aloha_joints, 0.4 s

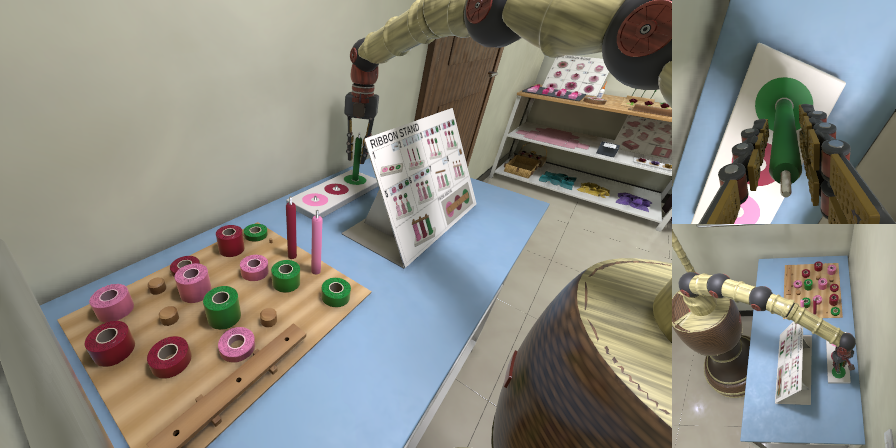R joints 30 66 9 36 0 69 -140, 754 -421 891, -1 0 -100, -94 -34 0, 29. Torso joints 244. Base. Camera 288 416 1262, 44 -70 -55, -83 -56 5
[0.528, 1.155, 0.149, 0.634, 0.002, 1.204, -2.447, 0.22, 0.244, 0.000, 0.000, 0.000]

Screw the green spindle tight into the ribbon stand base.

[0.530, 1.146, 0.155, 0.644, 0.005, 1.194, -2.906, 0.09, 0.244, 0.000, 0.000, 0.000]
